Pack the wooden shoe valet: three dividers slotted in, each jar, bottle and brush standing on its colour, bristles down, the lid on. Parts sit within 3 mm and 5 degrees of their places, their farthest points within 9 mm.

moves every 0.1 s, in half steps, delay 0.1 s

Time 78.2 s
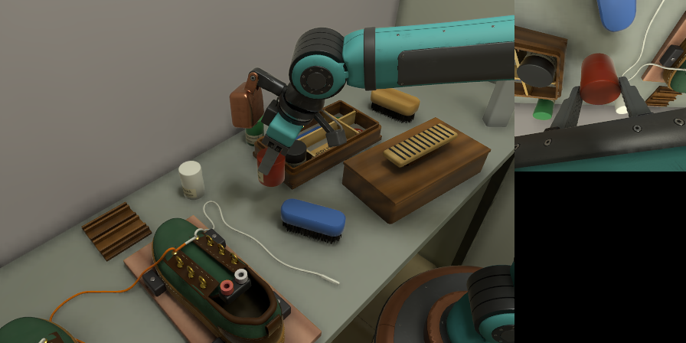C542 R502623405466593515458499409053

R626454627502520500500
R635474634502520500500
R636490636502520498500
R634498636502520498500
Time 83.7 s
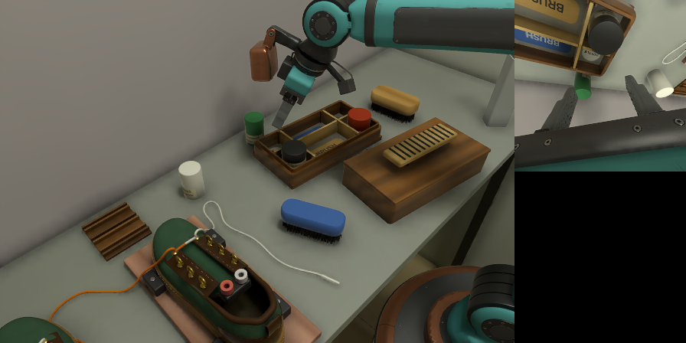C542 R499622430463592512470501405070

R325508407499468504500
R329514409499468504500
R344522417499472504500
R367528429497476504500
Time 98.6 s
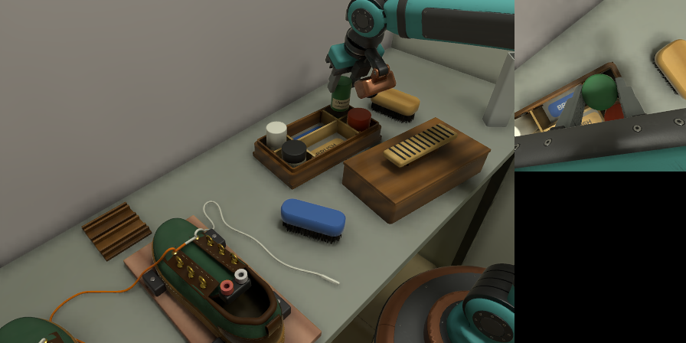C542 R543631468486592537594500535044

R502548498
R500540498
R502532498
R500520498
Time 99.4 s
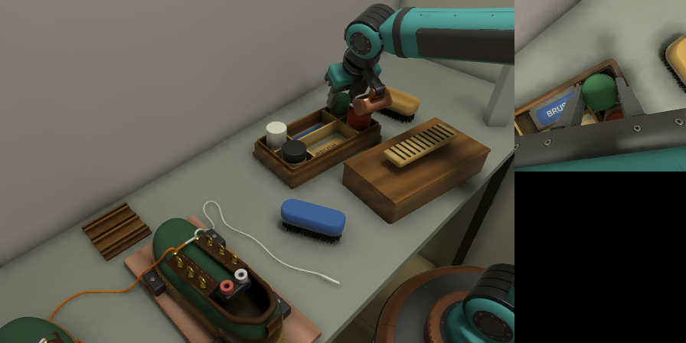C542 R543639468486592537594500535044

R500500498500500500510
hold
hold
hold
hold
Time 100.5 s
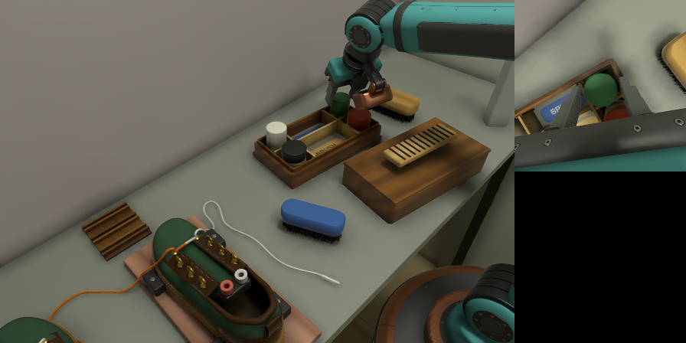C542 R543633467489593535596501529054

R491448406469588502513
R484468369463606505500
R478480343460616509500
R474488329460620514500
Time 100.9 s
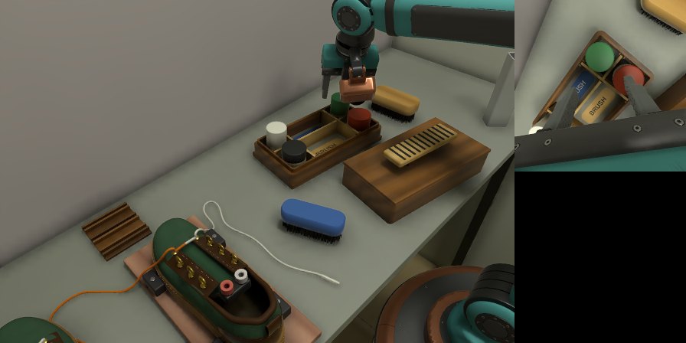C542 R540626451501598522598504480067

R469492322461622519500
R467494320464622525500
R465496319468620530500
R464500325473616533500
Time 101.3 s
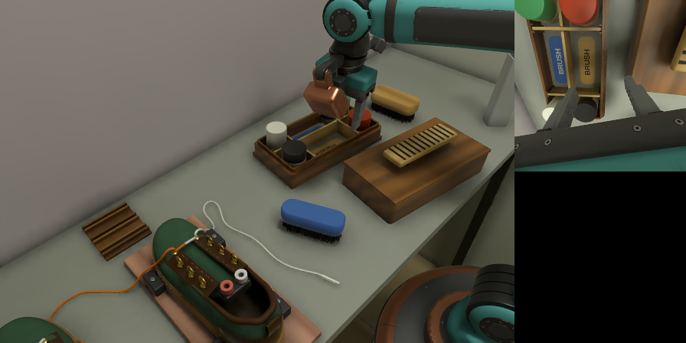C542 R534625424497600504565505424067

R463502331477614535500
R463506345481606536500
R466508356485600536500
R468512366489592535500
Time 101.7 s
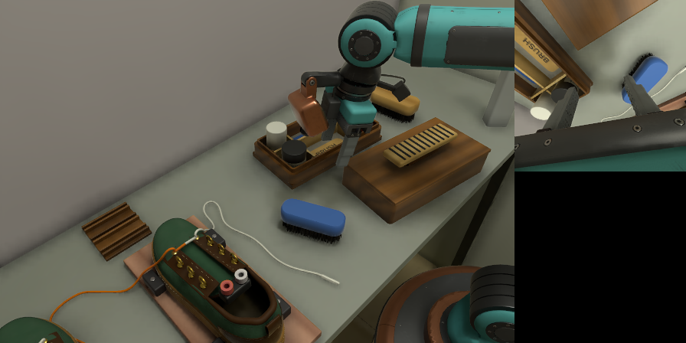C542 R528626400480598502512504401067

R471518377494584531500
R473524389498576530500
R477530420499554522500
R483532451500534514500
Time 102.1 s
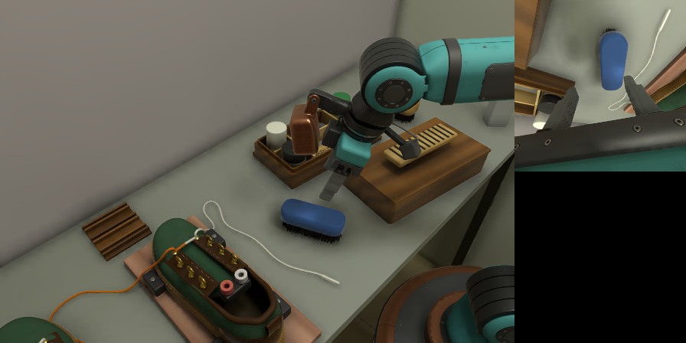C542 R523629383468594512470501405067

R489524478
hold
hold
hold
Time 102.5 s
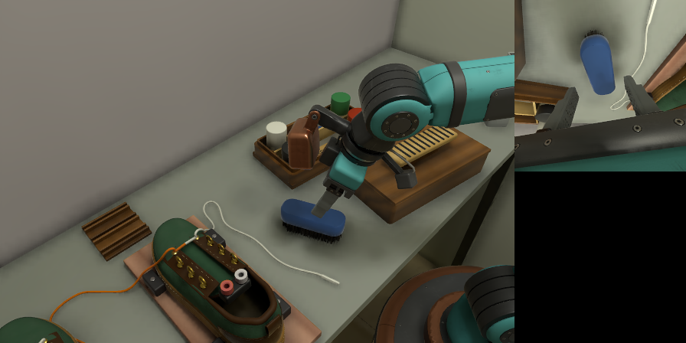C542 R522632381466593514463500407067

hold
R498508500
R494518501500502502500
R488536502500504502500
R483548506
R481556505500504500500
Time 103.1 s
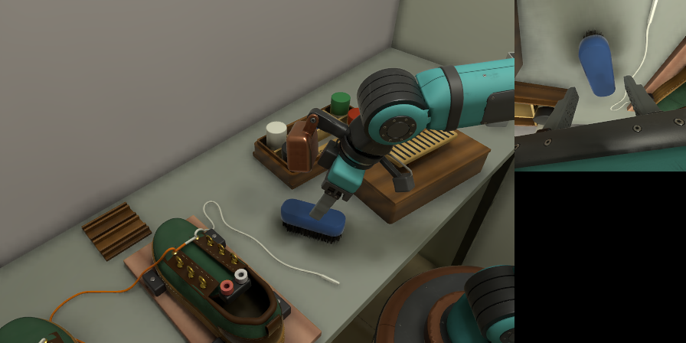C542 R520637381465593514462500407067

R481554505
R485542504
R492528503
R496514501
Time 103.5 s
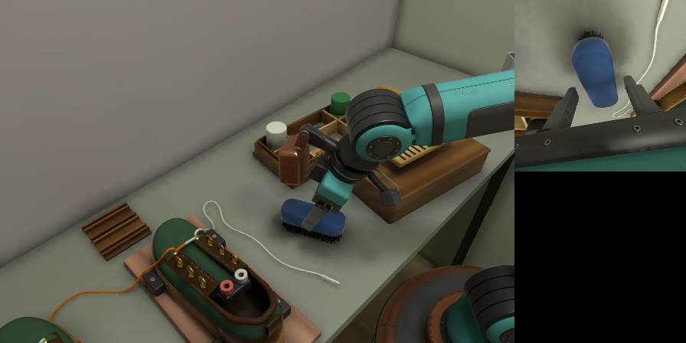C542 R517644382466593514461500408067

hold
hold
R502498498500500500475
R502498498
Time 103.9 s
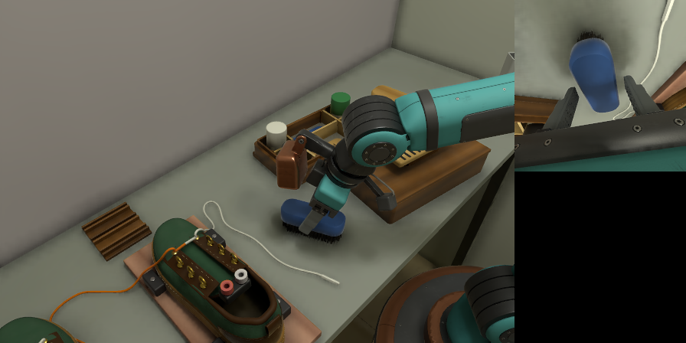C542 R517645382466593514461500408057

hold
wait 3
R500486500
R500468500
R501434504500496500500
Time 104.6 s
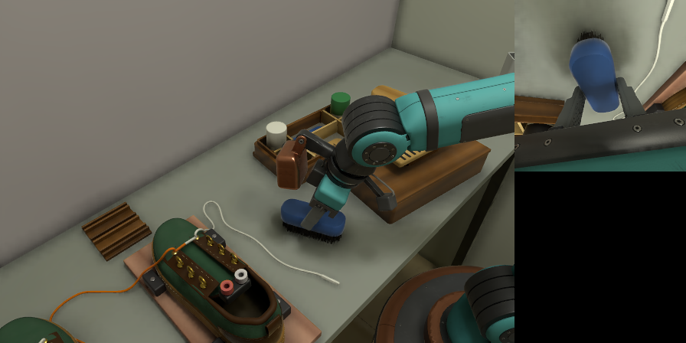C542 R517644382466593514461500408046

R503404510500490500500
R503370525500480500500
R504354543500470500500
R504372571500460500500
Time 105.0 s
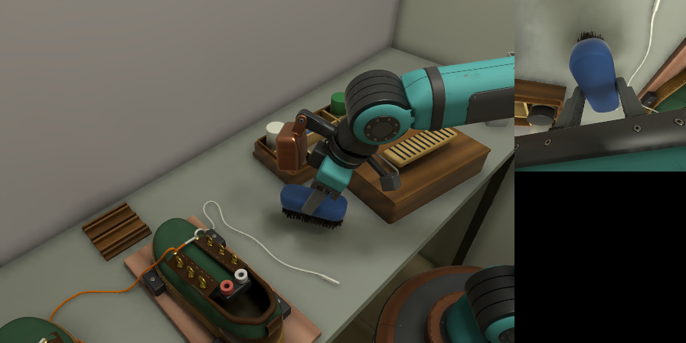C542 R517627385465593511469500405046

R505404596500454502500
R506438614500448502500
R505462624502446502500
R508476630502444500500
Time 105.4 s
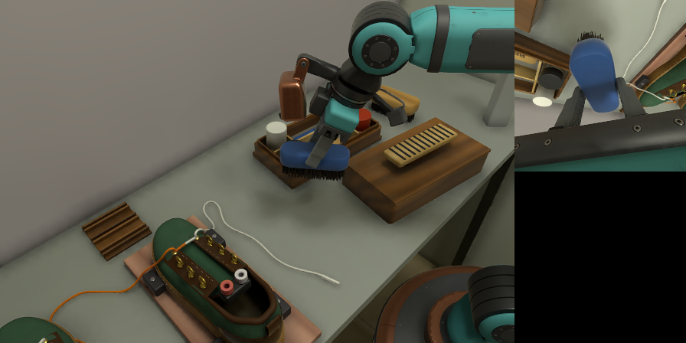C542 R518615398463593502491499400046

R507488638502442500500
R509496649502438500500
R510502659502436500500
R510508669502434500500
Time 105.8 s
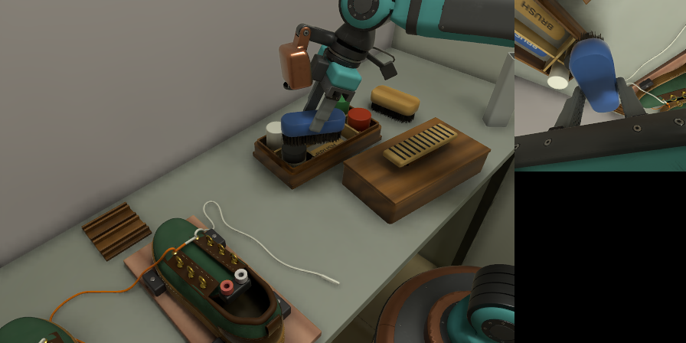C542 R519613420464593491522499402046

R511514667502436500500
R511524653500444498500
R511530621500458498500
R507532578500474498500
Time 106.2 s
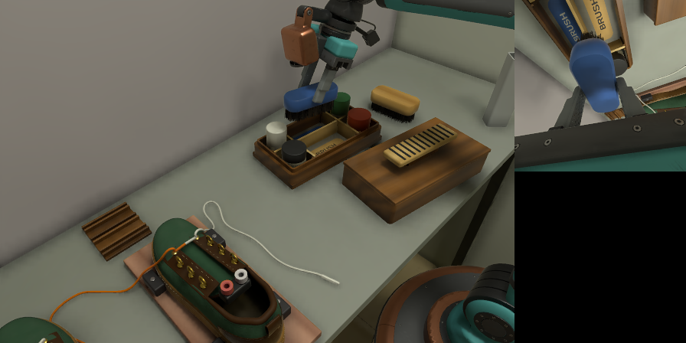C542 R521616445468593480552500415046

R505528539
R502518514
hold
hold
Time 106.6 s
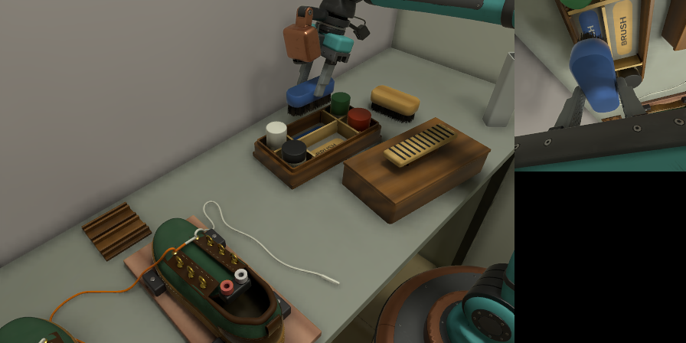C542 R522620452470593478559499419046

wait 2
R502498498
hold
R502502498
R502510498502500502500
R502522498
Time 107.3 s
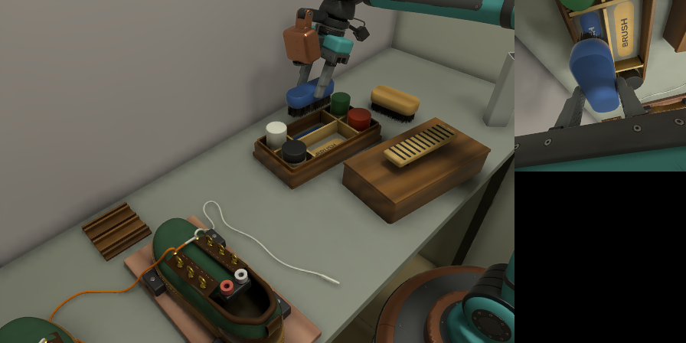C542 R522621452470593478559499419046

R502534498
R502542498
R502548498
R502550498
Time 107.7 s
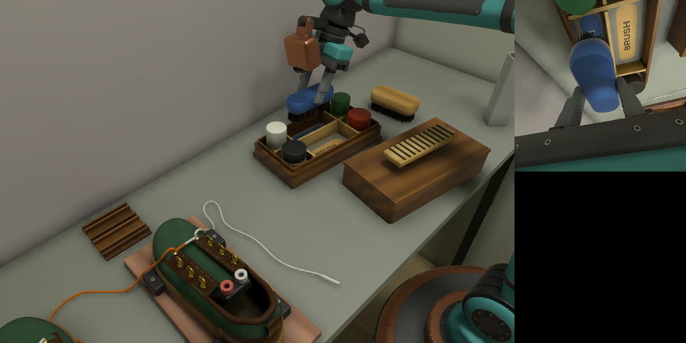C542 R522626452470593478559500419046

R502550498
R500550498
R500548498
R500546498
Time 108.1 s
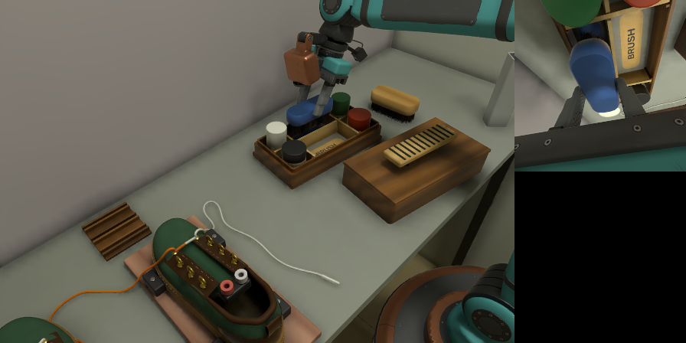C542 R522634452470593478559500419046

R502536498
R502528500
R502518500
R502510500
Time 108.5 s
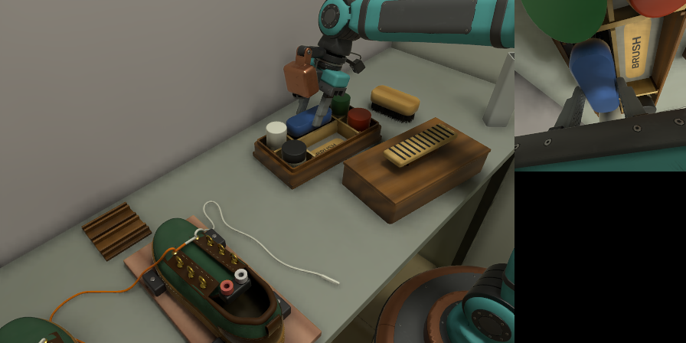C542 R522640452470593478559500419046

hold
hold
hold
hold
R500500498500500500510
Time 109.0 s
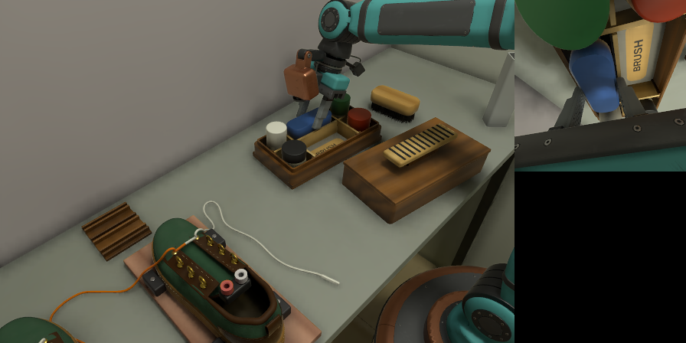C542 R522641452470593478559500419046

hold
hold
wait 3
R502486498
R504470499500504500500
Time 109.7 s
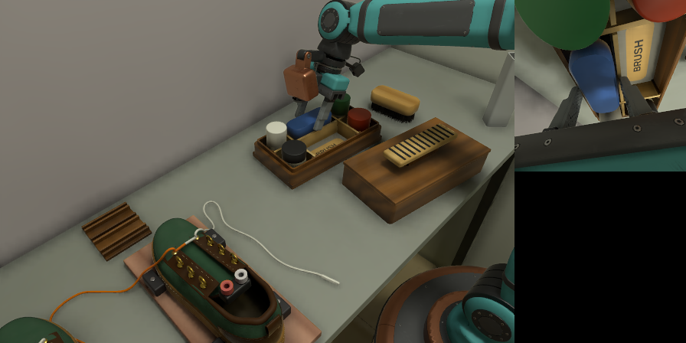C542 R522641452470593478559500419056

R512442504500514500500
R527422510500530500500
R563420527500556500500
R603432543500582500511
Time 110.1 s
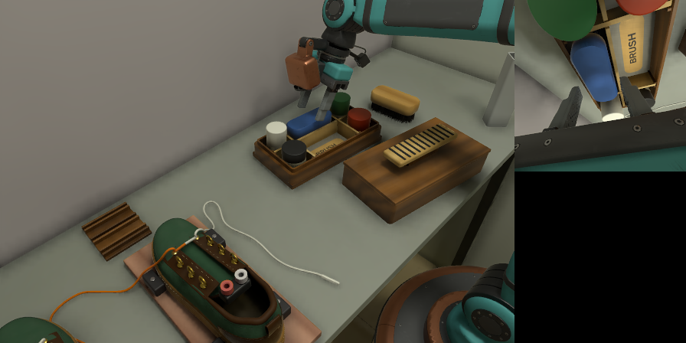C542 R527631454467593484544500410056

R637452558500600500500
R659470565500608500500
R668486568500612498500
R674496571502612498500
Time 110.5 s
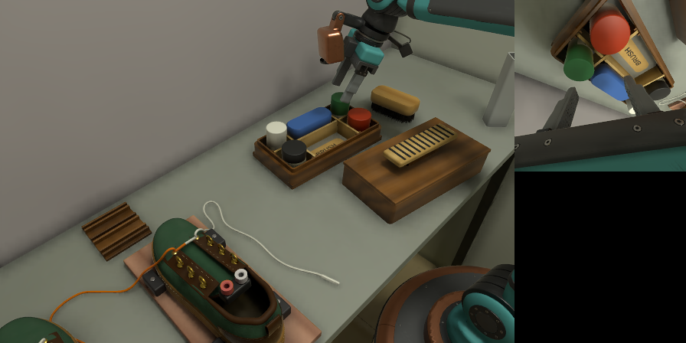C542 R550626464463593503489499401067

R674504569502610498500
R672512567502602498500
R653520560500584498500
R626526550500564498500
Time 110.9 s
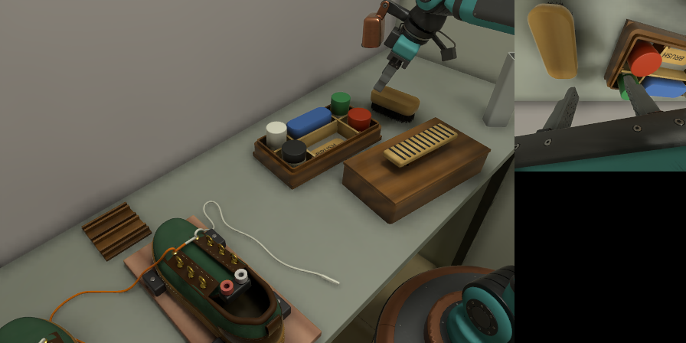C542 R573627472469593520445499417067

R584530536501540496500
R545530523501522496500
R519522511
R505512505
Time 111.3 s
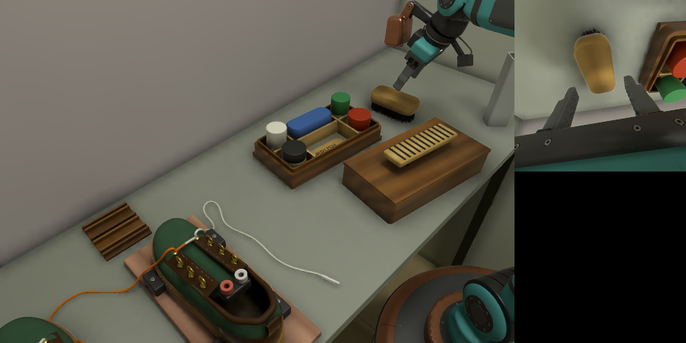C542 R583632477474593525431500428067

hold
hold
hold
R498508502
R495520503502500500500
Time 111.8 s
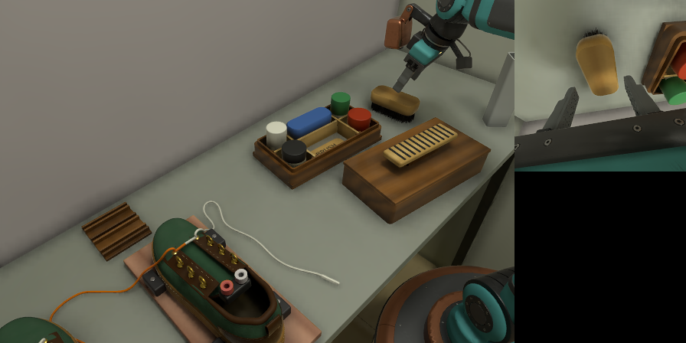C542 R583632477474593525431500428067

R491538507
R486550510
R484556512
R484552512
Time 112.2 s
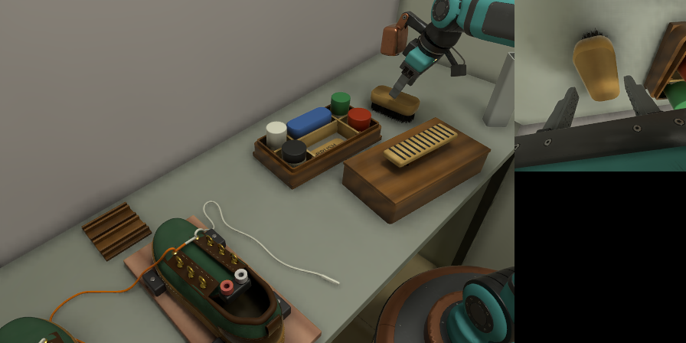C542 R582639479474593526431501428067

R488540510
R493528505
R497514504
hold
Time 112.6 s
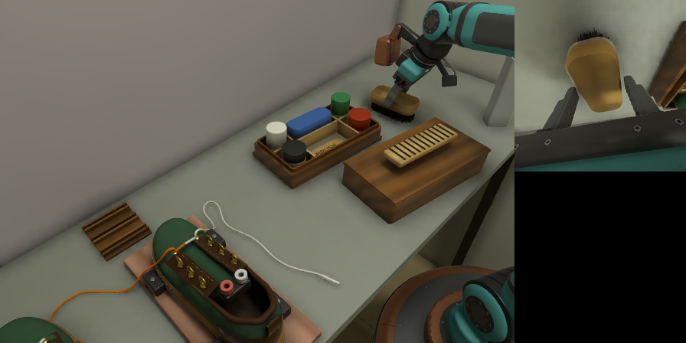C542 R580645481474593526431501428067

hold
R500498498500500500497
R500498498
R500498498500498500497
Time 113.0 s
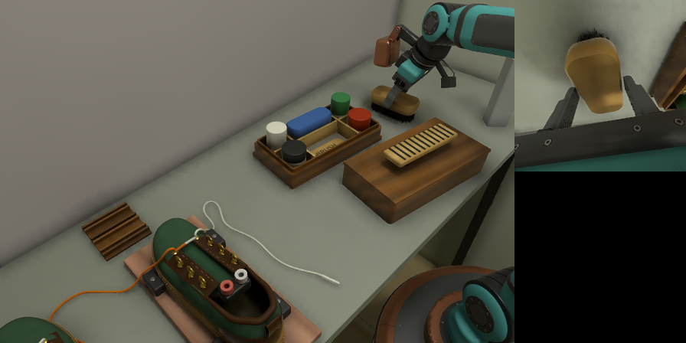C542 R580645481474593526431501428063

R500498498500498500497
R500498498500500500497
R500498498500500500497
R502498498500500500497
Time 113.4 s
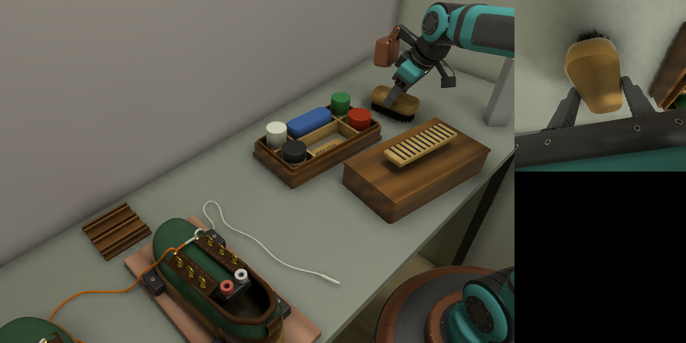C542 R580645481474593526431501428057

R502498498500500502497
hold
R500498498500500500497
hold
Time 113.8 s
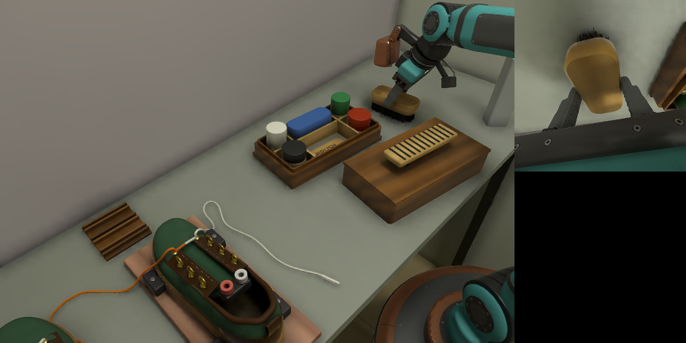C542 R580645481474593525431500428057

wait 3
R502498498500500500497
R502490498
R502478498
R498450498500496502500
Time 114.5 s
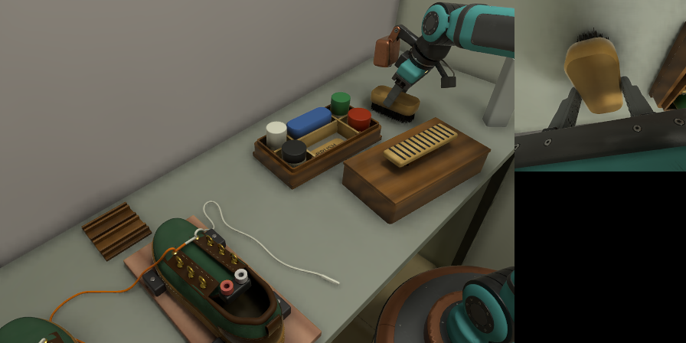C542 R580645480474593525431500428057

R493416493500490502500
R482382483502476500500
R468354469500460500500
R439358445500438500500
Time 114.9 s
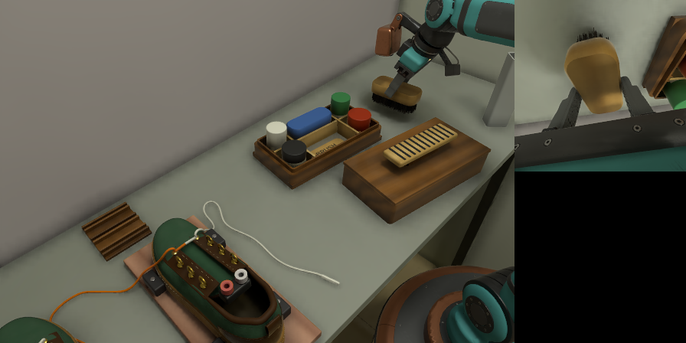C542 R578633479472593524436500423057

R407386416500412500500
R378426392500392500500
R362460374500378502500
R355484366498374502500
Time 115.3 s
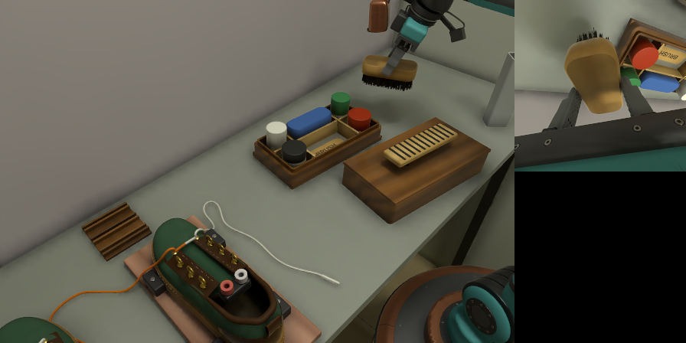C542 R564616468465593510475501403057

R356500363498374502500
R363510372498386502500
R379518384498406502500
R406526410498434502500
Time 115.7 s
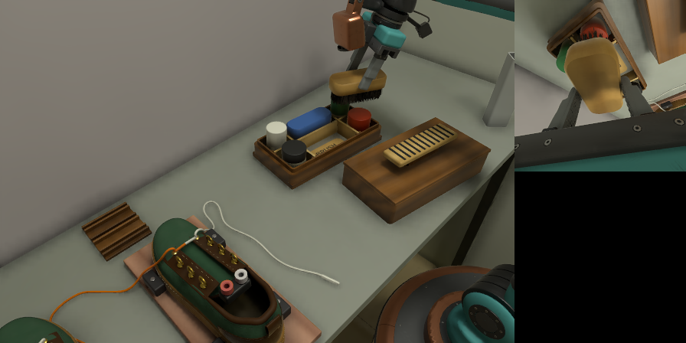C542 R540616446467593485543501410057

R440530441498460502500
R468528467
hold
hold
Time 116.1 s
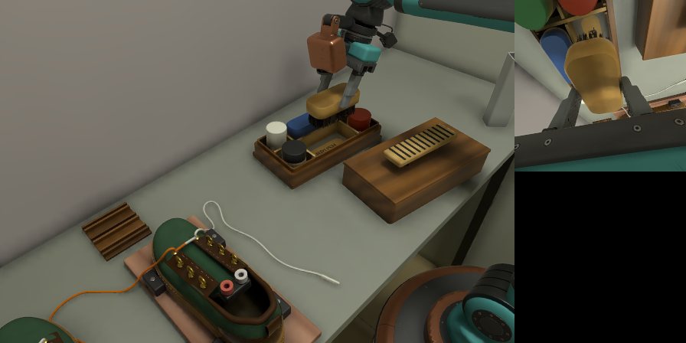C542 R532620439470593479558500419057

hold
hold
R500508500
R500518500
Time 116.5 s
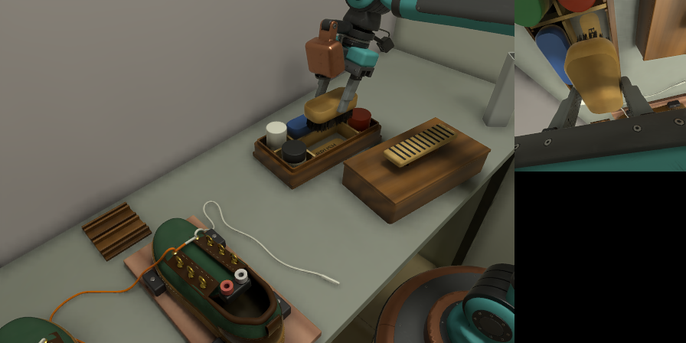C542 R532621439470593479558500419057

R500532498
R502540498
R502546498
R502548498
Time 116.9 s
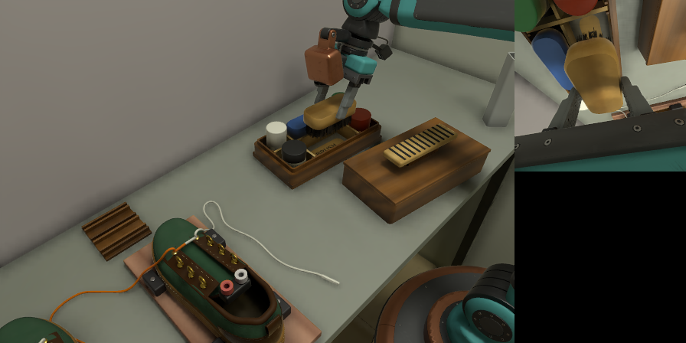C542 R532628439470593479558500419057

R502548498
R502548498
R502548498
R502548500
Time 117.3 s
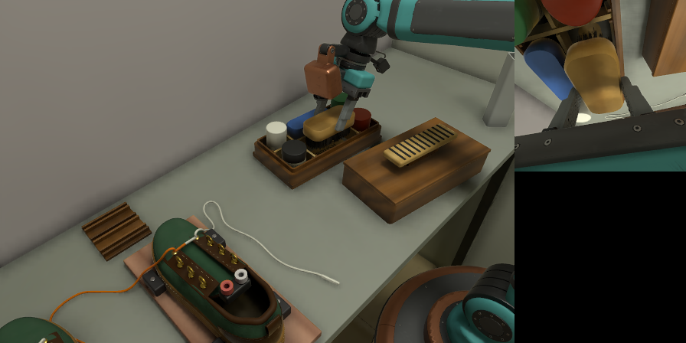C542 R532636439470593479558500419057

R502540500
R502532500
R500520498
R500512498
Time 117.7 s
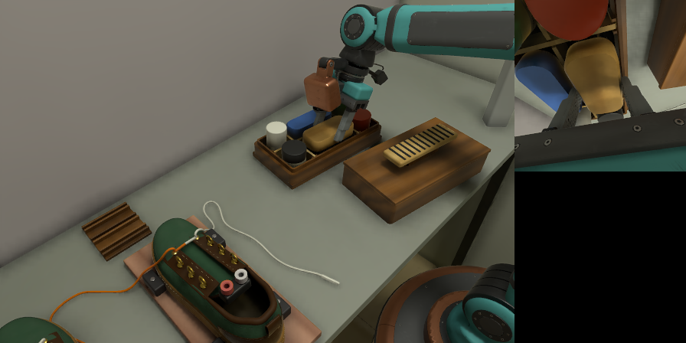C542 R532641439470593479558500419057

R500506498
hold
hold
hold
R502500498500500500503
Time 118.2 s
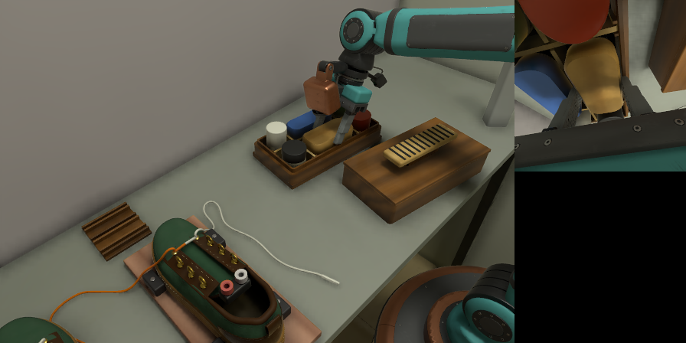C542 R532642439470593479558500419057

hold
hold
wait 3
R502486500
R502472500
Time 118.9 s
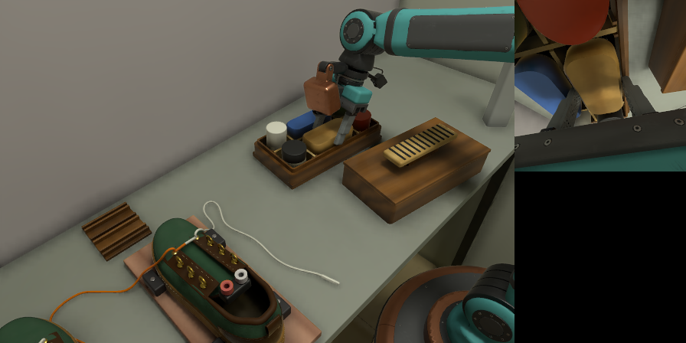C542 R532642439470593479558500419060

R504444499
R509416495
R524388489
R545372482500502500509
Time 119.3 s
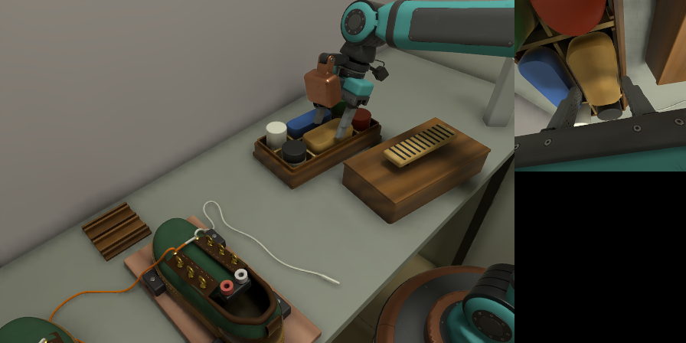C542 R532634439470593479558500419060

R583386469500504500500
R617416458500506498500
R647450448500506498500
R660476442500506498500
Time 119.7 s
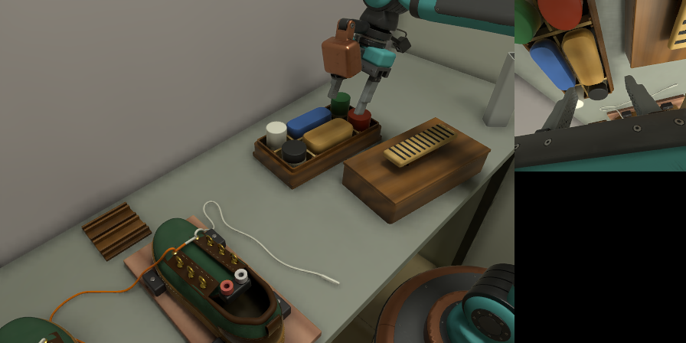C542 R544617434470593479557500418069

R664496440500506498500
R660508442500506498500
R639518447500506498500
R611526455
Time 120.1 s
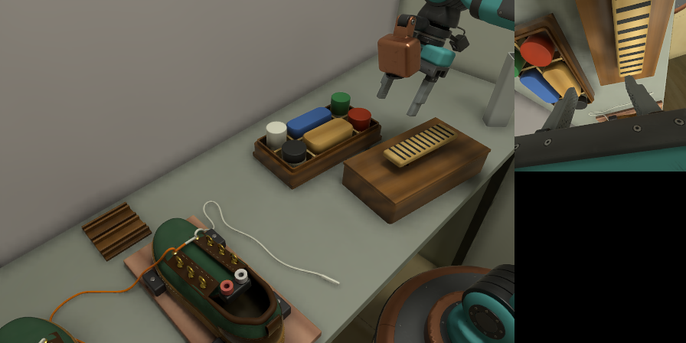C542 R569616425469593481554500416069

R571530468
R537532481
R513524492
hold
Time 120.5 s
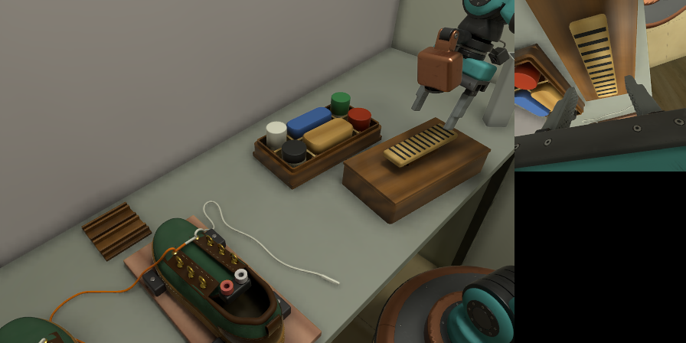C542 R580621420469593481553500415069

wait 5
R500500500
hold
hold
R498510500
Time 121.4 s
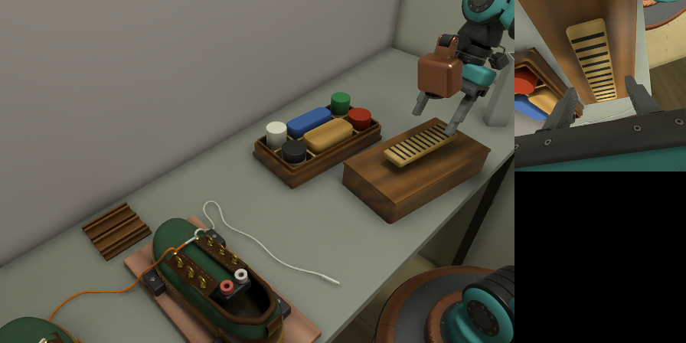C542 R580622420470593481553500415069

R494524497
R487542494
R483556490
R481560489
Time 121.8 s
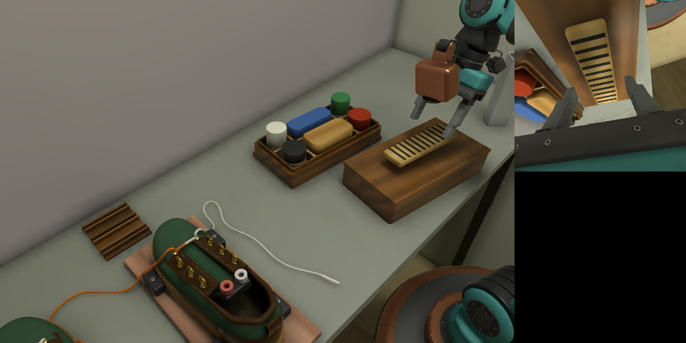C542 R578625419470593481553500415069

R484558488
R487544492
R491530493
R494516497
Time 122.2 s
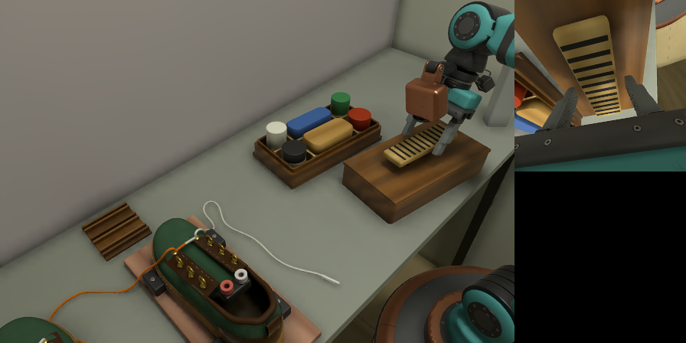C542 R576635418470593481553500415069

hold
hold
R500500500500500500460
R500498500500500500460
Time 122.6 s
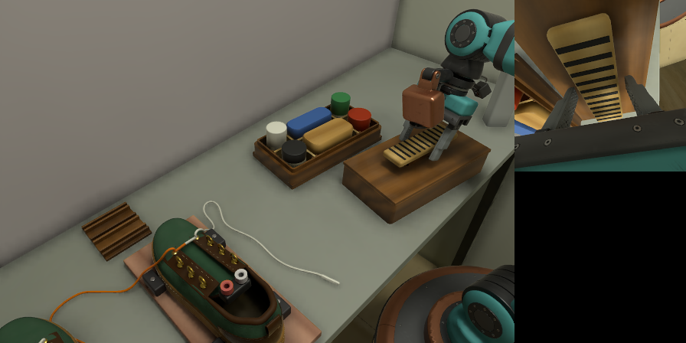C542 R575636418470593481553500415069

R502498500500500500460
R502498500500500500490
R502498500500500500490
R500498500500500500490
hold
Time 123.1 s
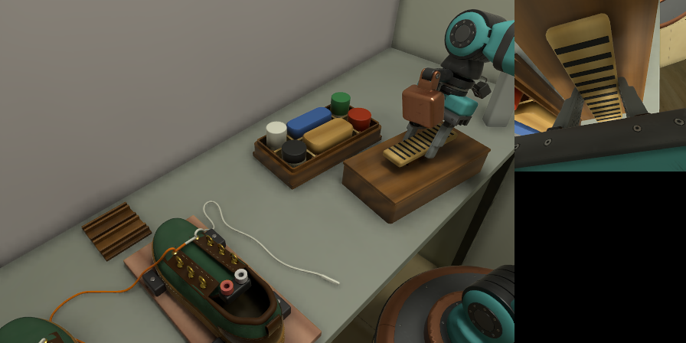C542 R575636418470593481553500415049

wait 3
R502486500
R502470500
R498438502
R491408505
